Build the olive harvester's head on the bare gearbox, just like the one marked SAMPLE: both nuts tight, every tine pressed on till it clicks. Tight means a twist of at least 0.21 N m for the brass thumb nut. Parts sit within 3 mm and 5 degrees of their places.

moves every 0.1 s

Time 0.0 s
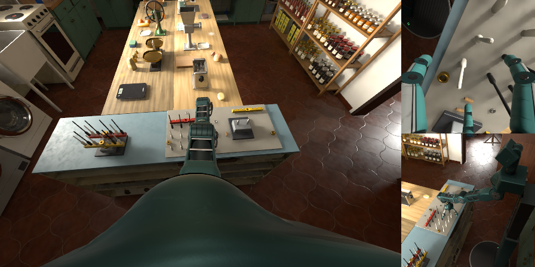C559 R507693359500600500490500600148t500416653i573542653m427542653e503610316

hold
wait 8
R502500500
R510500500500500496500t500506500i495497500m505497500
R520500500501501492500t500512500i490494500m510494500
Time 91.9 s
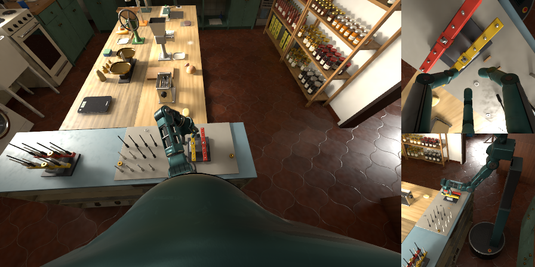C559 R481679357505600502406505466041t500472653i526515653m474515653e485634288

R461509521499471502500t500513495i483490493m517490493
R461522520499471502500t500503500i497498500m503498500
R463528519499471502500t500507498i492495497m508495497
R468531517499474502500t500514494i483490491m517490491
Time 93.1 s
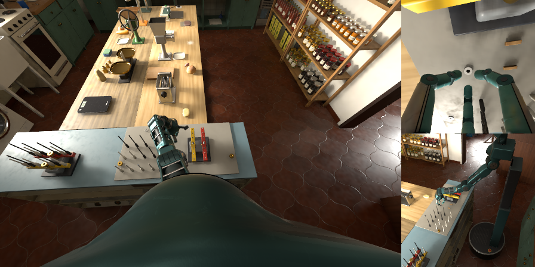C559 R460701369500600500443500418030t500477652i520512652m479512652e477626297

R500501500
hold
R500501500
R500505500501499500500
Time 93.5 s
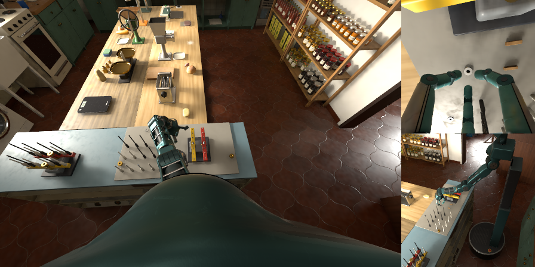C559 R460702369500600500443500418030t500477652i520512652m479512652e477626297

R499509500
R500513500
R500514501
R500513501
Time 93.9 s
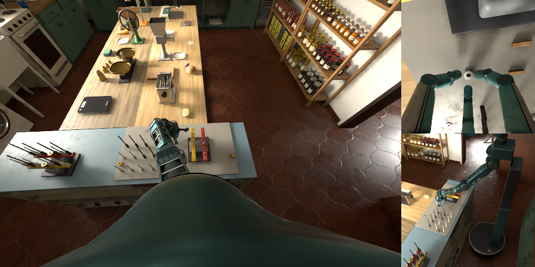C559 R460707369500600500443500418030t500477652i520512652m479512652e475623299

R500510500
R500506500
R500503500
R500501500
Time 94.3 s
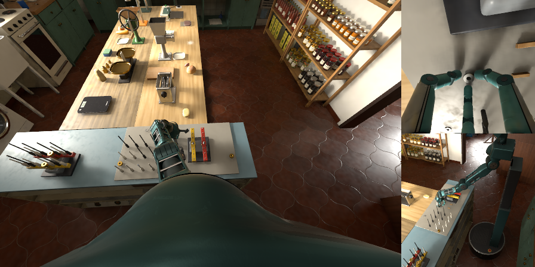C559 R459710369500600501443500418030t500477652i520512652m479512652e474621301

hold
hold
R500501500t500504500i496498500m504498500
R500503500
Rt500504500m504498500
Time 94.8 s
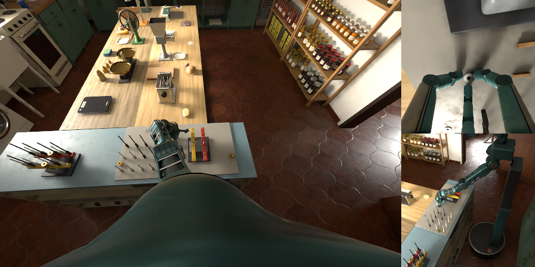C559 R459710369500600501443500418024t500480652i518510652m482510652e474619303

Rt500504500i496498500m504498500
Rt500504500i496498500m504498500
Rt500504500m504498500
Rt500504500i496498500m504498500
Rt500504500i501500500m502499500
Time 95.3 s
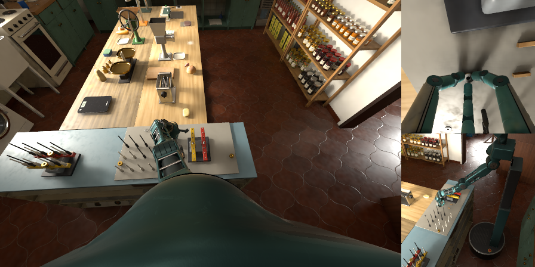C559 R459710369500600501443500418016t500485653i514508652m485508653e474619303

Rt500502499i497498498m503498498
R501503499t500504497i493496496m507496496
hold
hold
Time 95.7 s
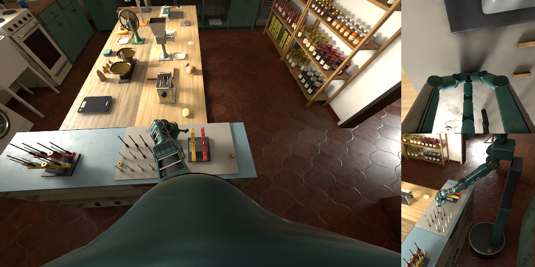C559 R459710369500600501443501418010t500488650i513507651m488507651e474619303

R501501498i495497498
R501500499
R501498500
R501495500t500501500
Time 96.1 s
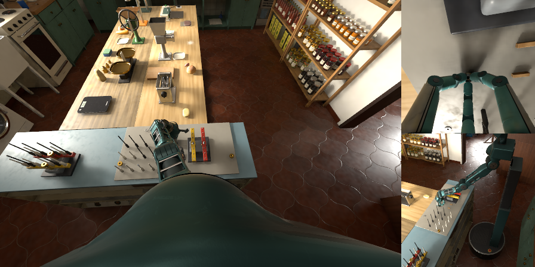C559 R460709369500600500443500418009t500488650i512507651m488507651e474621301

R501489500
R501482499
R505474498
R512468496
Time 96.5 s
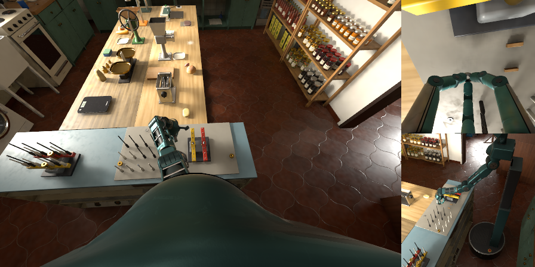C559 R461700368500600501443501418009t500488651i511507651m488507651e477627296

R522465493
R531465491
R537470489
R542475488
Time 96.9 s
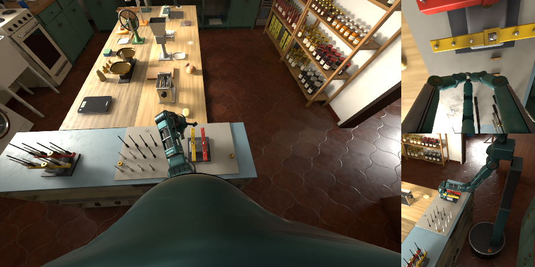C559 R474686364500600501443501418009t500487651i511507651m488507651e485634288

R545480487
R546482487
R546486486
R545489487
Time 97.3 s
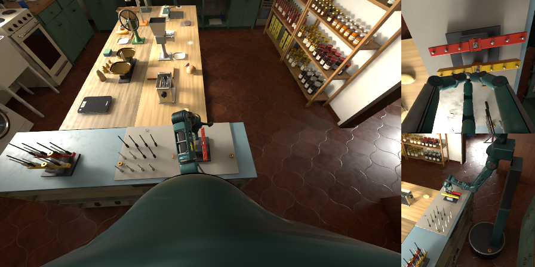C559 R494679358500600501443500418009t500487651i511507651m488507651e494639281

R541494488
R535500490
R522509493
R510513497
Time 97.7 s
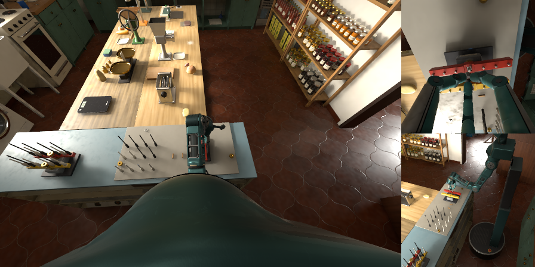C559 R507680355499600501443500418009t500487651i511507651m488507651e499641277

R503511499
R500506501
R500502501
hold
hold
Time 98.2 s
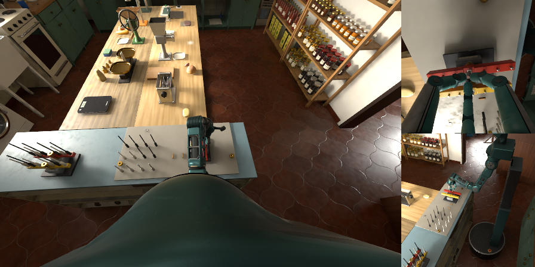C559 R507683355500600501443500418009t500487651i511507651m488507651e500642276

R499502498
R498505497
R499506498
R500507499
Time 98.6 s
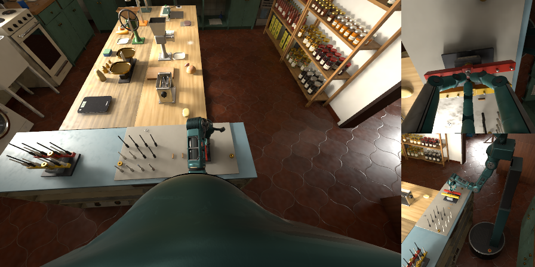C559 R507684354500600501443500418009t500487651i511507651m488507651e500642275

R500507500
R500507500
R500506500
R500505500
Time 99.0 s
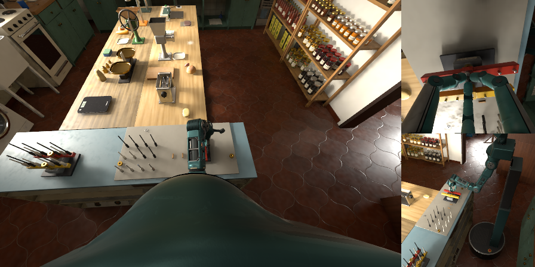C559 R507687354500600500443500418009t500487651i511507651m488507651e500642274

hold
hold
hold
R500499500t500501500i498499499m503499499
R500496500t500497500i502501500m498501500
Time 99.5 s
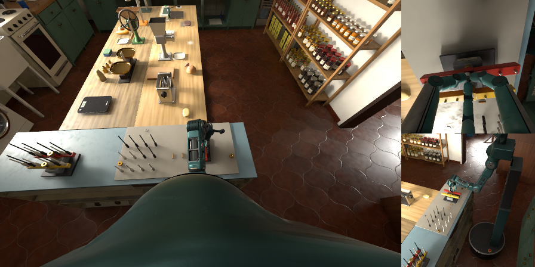C559 R507688354500600500443500418009t500487651i511507651m488507651e500642274

R500489500t500492501i506504501m494504501
R503483499t500491502i508505502m492504502
R515480496
R528482492500501500500t500497501
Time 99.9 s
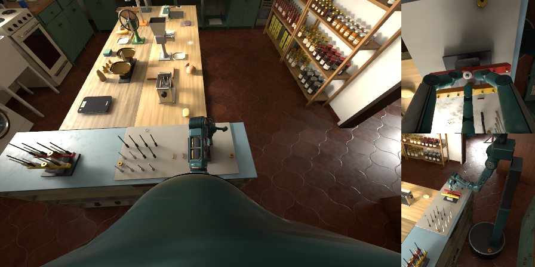C559 R511680353500600501443501418026t500479653i518511652m482511652e501642275

R541491488
R549500486499502500500
R552506486
R550511486500502499500
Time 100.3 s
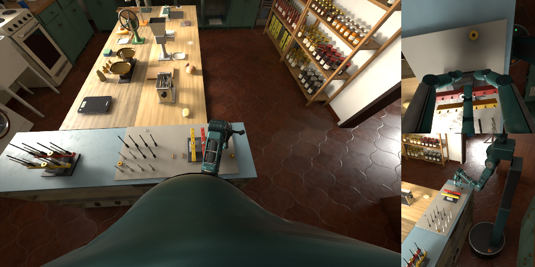C559 R532681347500600500441500419027t500478653i519511652m481511653e506643272

R547518487500502499500
R543524488
R532531491500501500500
R521534494
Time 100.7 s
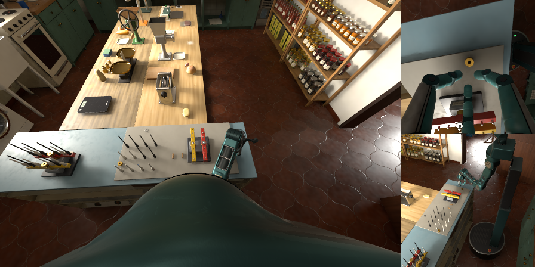C559 R548692342499600500439499420027t500478653i519511652m481511653e511643269

R510530497500501499500
R503522499
R500513500
R500505500
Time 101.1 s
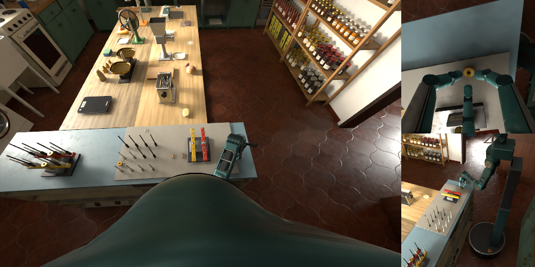C559 R550700342500600500439500421027t500478653i519511652m481511653e512644268

R500501500
hold
hold
R499504499t500495500i504502500m495503500
R499509499t500493500i506504500m494504500
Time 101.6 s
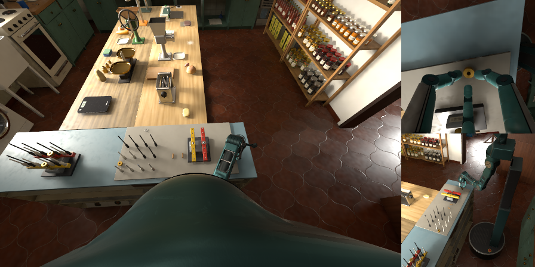C559 R550702342500600500439500421031t500476653i521512652m479512653e511644268

R499513499
R500514500
R500513500
R500511500
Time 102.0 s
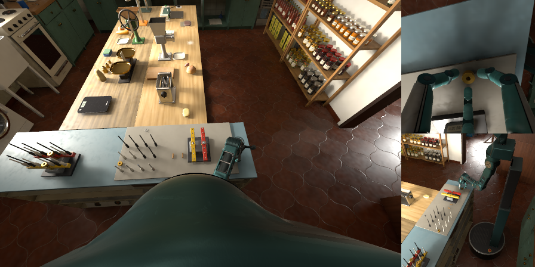C559 R550708342500600500439500421041t500471653i525515652m475514653e511644268

R500508500
R500505500
hold
hold
hold
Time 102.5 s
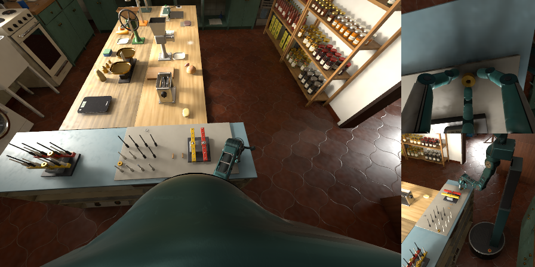C559 R550709342500600500439500421041t500471653i525515652m475514653e511644268

Rt500506500i496498500m505497500
hold
Rt500506500i496498500
Rt500506500i496497500m505497500
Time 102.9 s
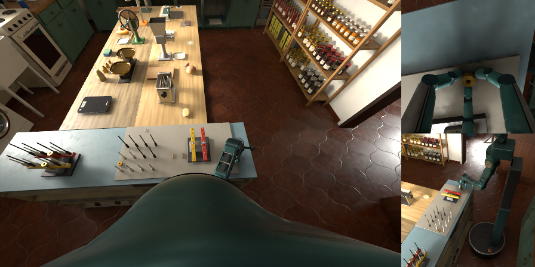C559 R550709342500600500439500421031t500477653i522513652m479512653e511644268

Rt500506500i496498500m505497500
Rt500506500i496497500
Rt500501500i496497500m501500500
Rt500503498i498499499m503498498
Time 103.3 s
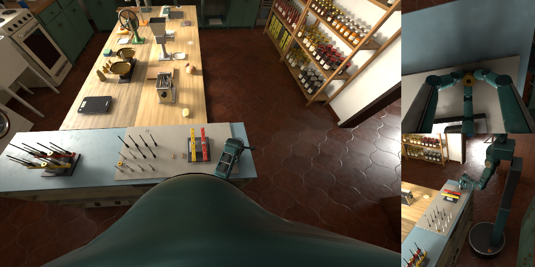C559 R550709342500600500439500421025t500481654i519511653m482511653e511644268

Rt500507496i493496496m509495495
Rt500510495i490494494m512493494
Rt500509496i490494495
hold
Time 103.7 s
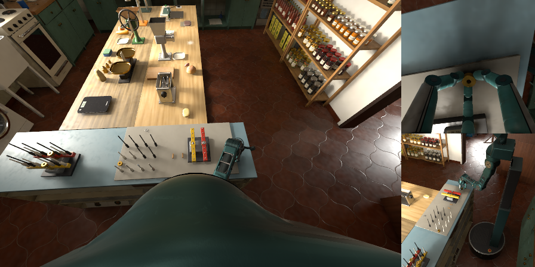C559 R550709341500600500439500421022t500482652i518510652m483510652e511644268

R500495500i491495496
R499487500
R496477501
R491468502500498500500
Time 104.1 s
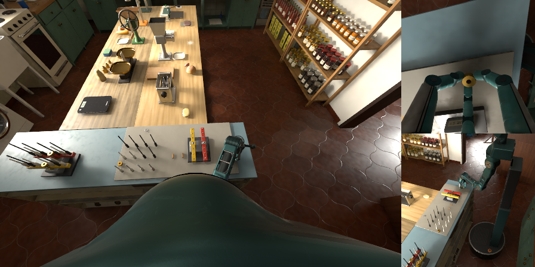C559 R548702342500600500439500421022t500482652i518510652m483510652e511644267

R483463505500496500500
R472463509500494500500t500509496i489494495m512493495
R463468511500493500500t500511496i488493494m513492494
R457474513499493501500t500512495i487492493m514492493
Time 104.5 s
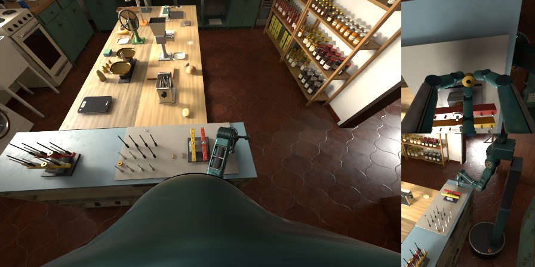C559 R535688346501600501447501415022t500482652i518510652m483510652e508644268

R453479514499494501500
R452483515500494501500
R453487514500494501500
R457490513500496500500
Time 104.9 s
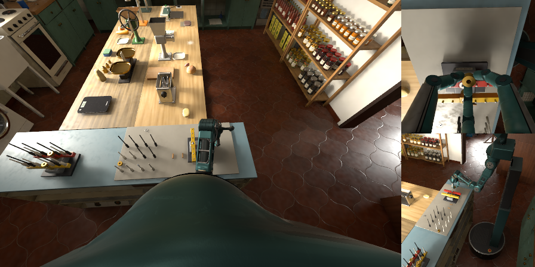C559 R515681352500600500454500411022t500482652i518510652m483510652e503643272

R467497510500497500500
R479504507
R490507503500499501500
R497505501
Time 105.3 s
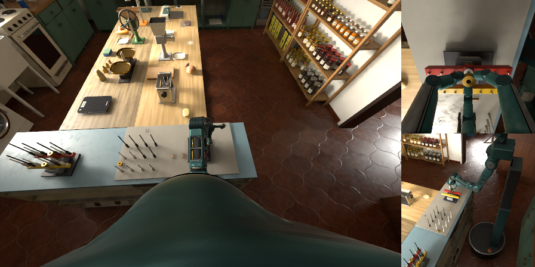C559 R507682354500600500456500410022t500482652i518510652m483510652e501642275

R500503500
hold
Rt500508496i491495496m510494495
hold
hold
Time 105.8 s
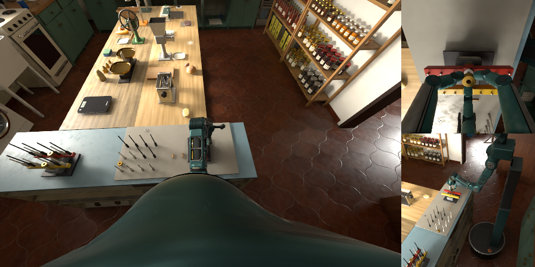C559 R507683354500600500456500410022t500482652i518510652m483510652e501642274

R500503500t500508497
R499505500
R499505500
R500503500
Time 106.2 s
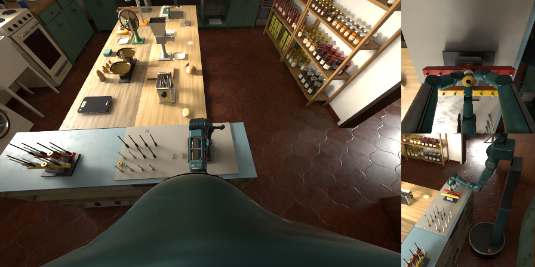C559 R507684354500600500456500410022t500482653i518510652m483510652e500642274

R500503500
R500503500
R500503500
R500502500500501500500
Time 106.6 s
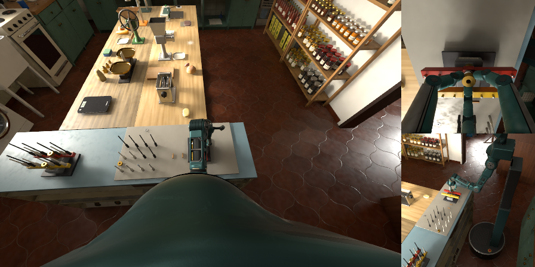C559 R507686354500600500456500410022t500482653i518510652m483510652e500642274

R500501500500505500500
R500501500500512500500
R500501499500525500500
R500501499500538500500
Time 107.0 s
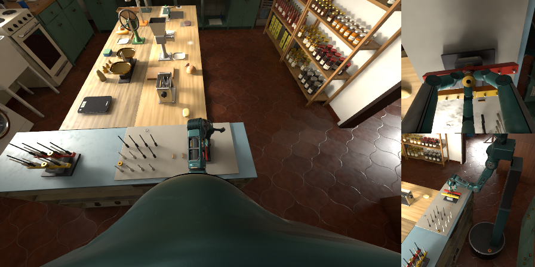C559 R507686354500600501439500420022t500482653i518510652m483510652e499642276

R500501500500545500500
R500501500499546500500t500510496i490494496m511493495
R500501500499546500500t500511495i489493495m512492494
R500500500500543500500t500512495i487493494m514491493
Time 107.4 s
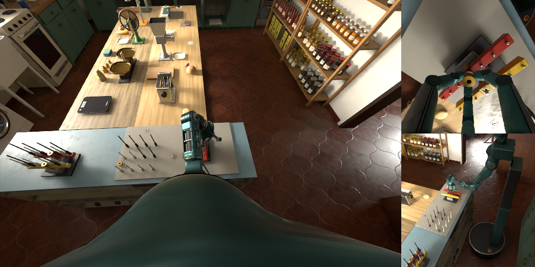C559 R507686354500600501403500476022t500482653i518510652m483510652e497638285

R499500500500527500500m514491493
Rm514491493
Rm514491493
hold
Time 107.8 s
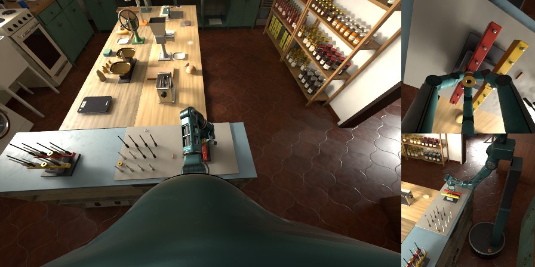C559 R507686354500600501400500500022t500482653i518510652m483510652e496635289

Rt500509496i490494496m510493495
R499500500t500503499i497498499m504498499
R499498500t500499500i501500500m499500500
R499492500t500499500i501501500m499501500
R499487500t500499499i502501499m499501499
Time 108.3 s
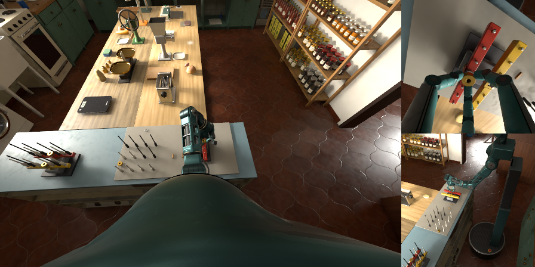C559 R507685354500600500400500500025t500480653i519511652m482511653e496635289

R499485500t500498499m498501499
R500487500t500493500i505503500m495503500
R501493500t500492500i505503501m494503500
Ri503502501
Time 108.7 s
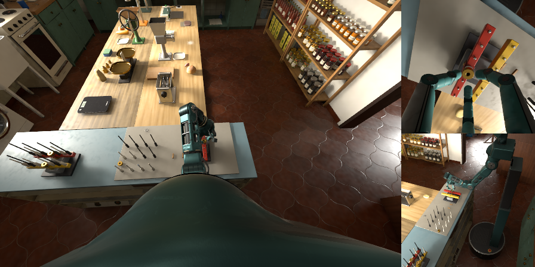C559 R507679354500600501400500499034t500474653i523513652m478513652e496635290

R501500500
hold
hold
hold
R496500506500498500500t500505500i496497500m504498500
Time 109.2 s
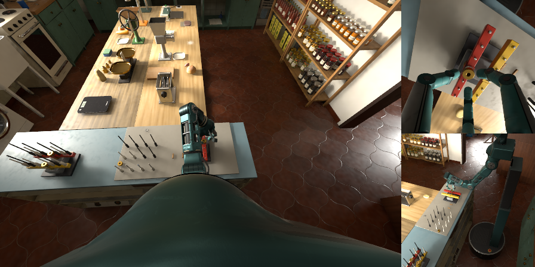C559 R507679354500600501400500500039t500472652i524514652m476514652e496635289

R491501512500496500500
R490501514499495500500t500505500i496497500
R491502512500496500500t500505500i495497500m504498500
R495502507500498500500t500505500m504498500
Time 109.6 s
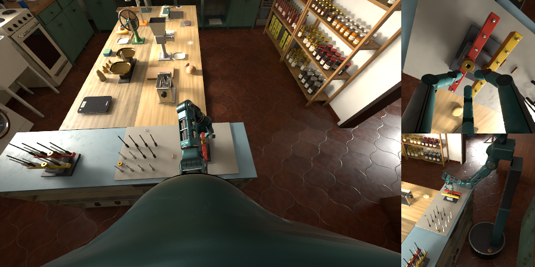C559 R504680359500600500400500494028t500478652i519511653m480512652e494632293

R498503502500499500500t500505500i495497500m504498500
R500502500t500505500i495497500m504498500
R500502500t500505500i495497500m504498500
R500504500t500505500i495497500m504498500
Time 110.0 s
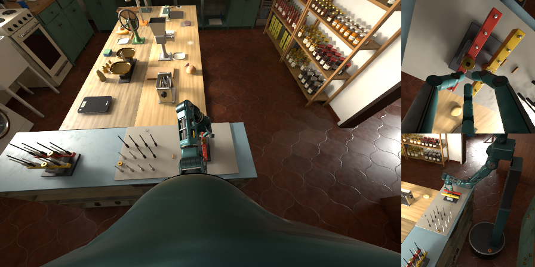C559 R503681360500600500400500493017t500484652i514508653m484509652e494632294

R500507500t500505500i495497500m504498500
R500508500t500505500i495497500m504498500
R500506499t500505500i495497500m504498500
R502503497t500505500i495497499m504498500
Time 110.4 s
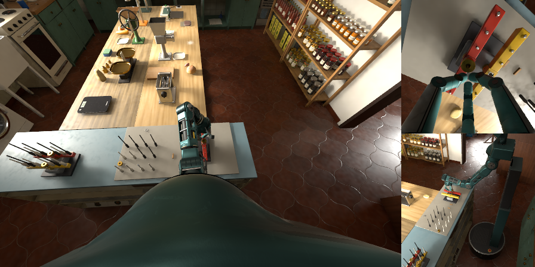C559 R503684360500600500400500493005t500490653i508505653m488507652e494632293

R504501496t500505500i495497499m504498500
R510500502t500505500m504497500
R516500506m504497500
R521500502t500503499i497498499m505497500
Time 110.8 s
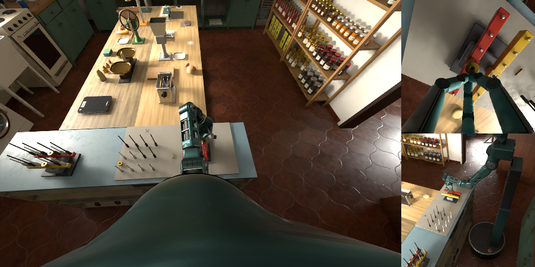C559 R507684361500600500400500493000t500493654i507504654m491505653e496632294

R522501493t500509496i490494495m508495495
R516502483t500512493i486492491m513493491
R508502476t500514492i484491489m515491489
R501502474t500517490i482489487m518490488
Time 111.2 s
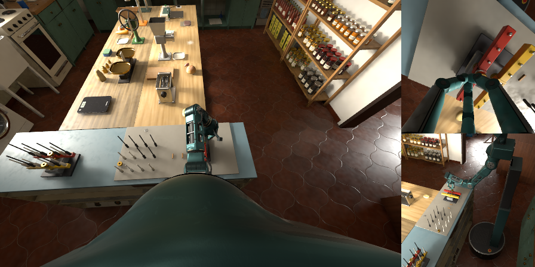C559 R512684356500600500400500493000t500493654i505503653m493504653e498635289

R497502477t500519489i478487484m521488485
R490502481t500519489
R482502486
R478502496
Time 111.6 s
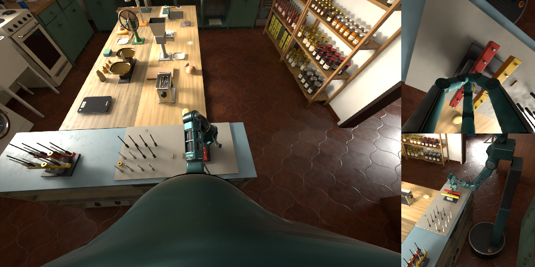C559 R510684348500600500400500493000t500493653i506503653m494503652e497639282

R478503506
R478503511
R480502514
R488500518
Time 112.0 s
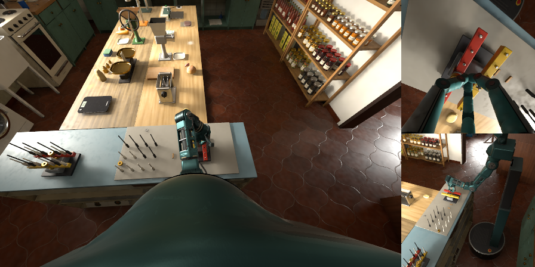C559 R502685351500600500400500493000t500494653i506503653m494503652e495637285

R497500522
R508500520
R516500516
R520500513
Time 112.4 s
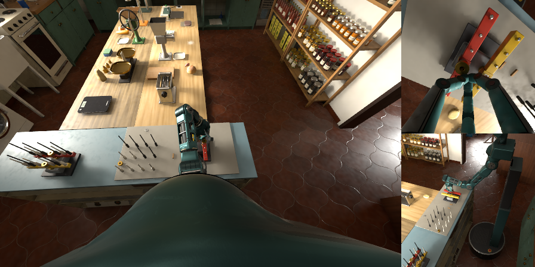C559 R503684358500600500400500493000t500494653i506503653m494503652e495633292

R521501510i478487484
R521500502t500516491i481489487m517490489
R521500492t500517490i479488485m518489487
R515502482
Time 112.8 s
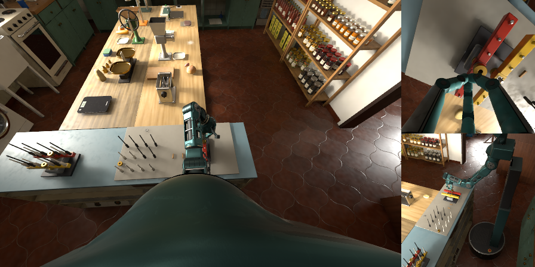C559 R511684360500600500400500493000t500494653i505503653m494504652e498633293

R507502477
R501502475
R497502477i479488485
R490502481
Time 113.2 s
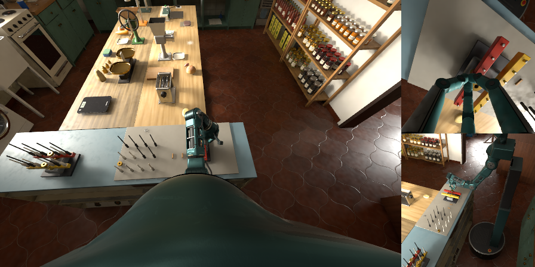C559 R513684351500600501400500493000t500494653i505503653m494503652e498638285

R482502485t500518489m519489486
R478502496i478487484
R478503506
R478503511t500519489i478487483m519489486
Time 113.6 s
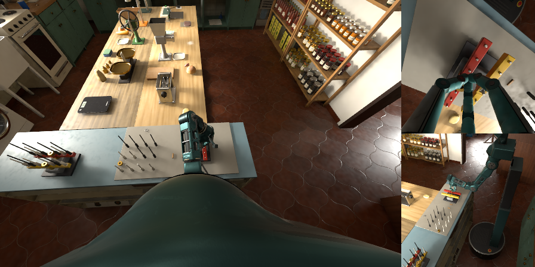C558 R506684349500600500400500493000t500494653i506503653m494503652e496639284

R481502512
R489500509
hold
hold
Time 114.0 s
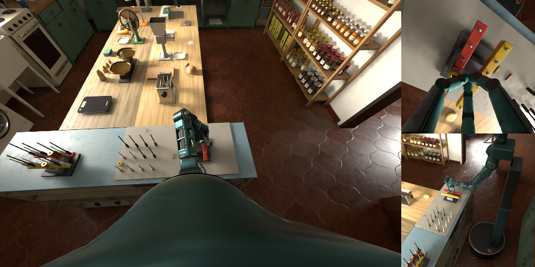C559 R500685351500600500400500493000t500494653i506503653m494503652e494637285

hold
R500500509
R501500518
R508500520
